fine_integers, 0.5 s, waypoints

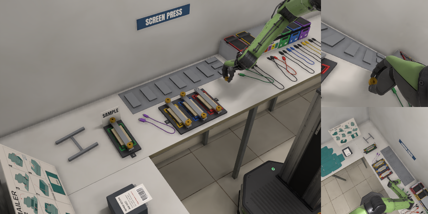R 138 -499 56, 0 -3 -100, -23 -97 3, 20, tips 15 30 125, 24 64 125, 7 65 126, -10 42 57. Base. Camera 1117 437 1128, -37 -61 -70, -85 52 -1
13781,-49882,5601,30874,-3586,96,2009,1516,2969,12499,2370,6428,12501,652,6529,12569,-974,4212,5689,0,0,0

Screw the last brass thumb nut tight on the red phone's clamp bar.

25518,-51809,6625,31034,-1192,-232,540,1588,4047,12192,2356,6042,12376,630,5924,12369,-969,4135,5734,2,0,0
